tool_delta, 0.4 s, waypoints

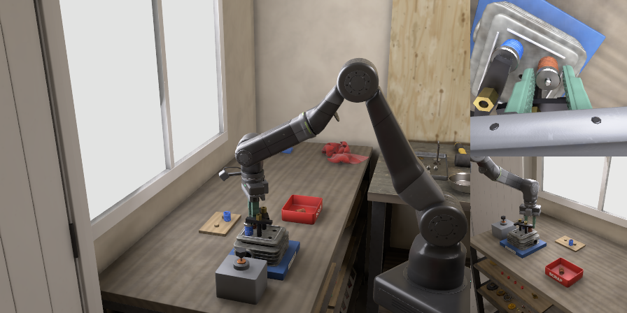R 34 655 1383, 0 100 0, -21 0 98, 31. Base. Camera 785, -1 31 95, 100 4 0

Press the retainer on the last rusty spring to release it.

R500500493500500500469 B500500500
